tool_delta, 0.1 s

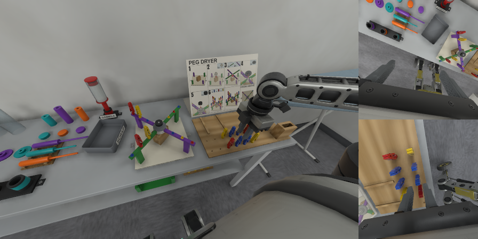R 255 377 300, 0 100 0, 24 0 -97, 24. L -371 52 188, 0 100 0, 91 0 41, 110. Base. Head -24 45. Camera 476, 0 71 71, 100 0 0

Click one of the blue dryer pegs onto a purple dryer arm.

R506501501500500502500 B500500500
